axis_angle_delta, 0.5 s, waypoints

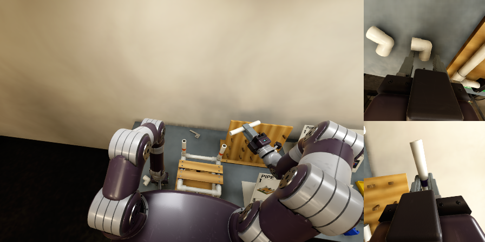R 478 -239 406, 86 51 -1, 0 2 100, 20. L 275 170 29, -1 0 -100, 11 -99 -1, 50. Base. Camera 18 9 989, 62 8 -78, 13 -99 0

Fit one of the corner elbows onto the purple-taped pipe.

right position: 0.0 0.0 0.0; rotation: 0.02 -0.93 0.37 0.1; gripper: 0.0
left position: 0.0 0.0 -1.4; rotation: 0.09 -1.00 -0.01 0.6; gripper: 1.0
